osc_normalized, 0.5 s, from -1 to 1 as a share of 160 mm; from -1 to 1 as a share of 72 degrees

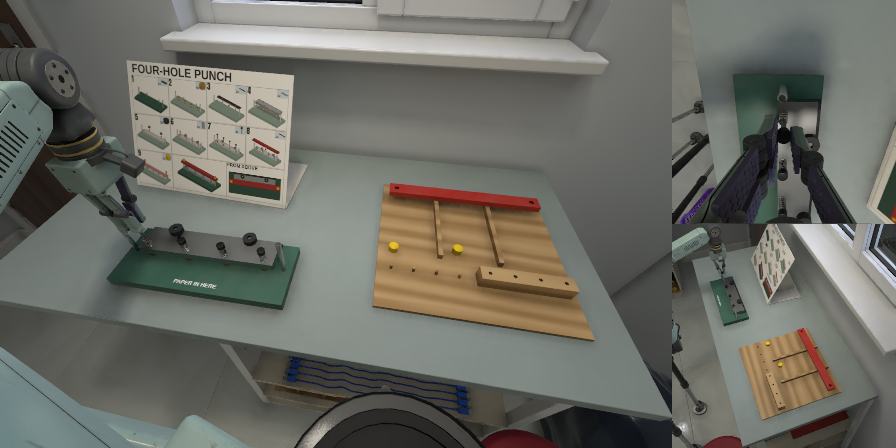R 404 537 119, -1 0 -100, 96 29 -1, 12. Base. Camera 228 35 506, 62 30 -73, 43 -90 0

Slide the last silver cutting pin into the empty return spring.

[-0.003, -0.002, -0.074, 0.000, 0.000, 0.000, 0.87, 0.000, 0.000, 0.000]
